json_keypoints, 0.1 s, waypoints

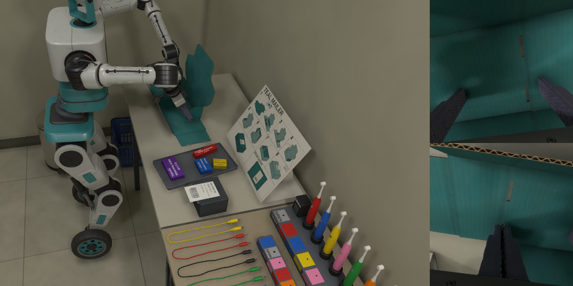R 490 -81 832, 46 7 -89, -15 99 0, 3. L 462 107 816, 14 2 -99, -12 99 0, 119. Base. Camera 139 -1569 1997, 24 72 -65, 97 -24 9
{"right": {"points": [435.4, -89.5, 938.4, 492.0, -92.5, 832.0, 488.5, -69.8, 831.9]}, "left": {"points": [445.4, 104.9, 934.9, 453.4, 176.1, 816.0, 470.5, 37.7, 816.1]}, "base": [0.0, 0.0, 0.000]}

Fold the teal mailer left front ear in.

{"right": {"points": [436.1, -91.6, 911.0, 487.0, -93.2, 801.9, 483.9, -73.5, 802.0]}, "left": {"points": [447.0, 106.9, 915.1, 454.0, 178.5, 796.2, 471.9, 39.7, 796.1]}, "base": [0.1, 0.0, 0.000]}
